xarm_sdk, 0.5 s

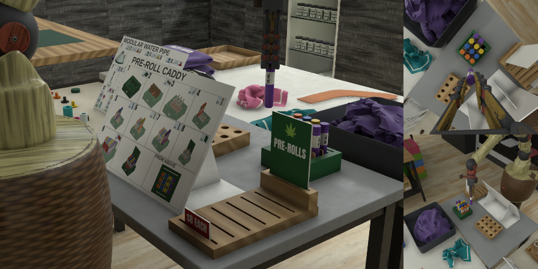R 679 178 279, -1 1 -100, -53 -85 0, 20. Base. Camera -61 -1024 598, 39 85 -35, 91 -42 0
arm.set_servo_cartesian([678.9, 178.2, 278.7, -179.9, 0.5, -32.0])
arm.set_gripper_position(131)
base.move(0.0, 0.0, 0.0)

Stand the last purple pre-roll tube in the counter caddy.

arm.set_servo_cartesian([720.2, 75.4, 262.1, -180.1, 0.1, -32.0])
arm.set_gripper_position(94)
base.move(0.0, -0.1, 0.0)
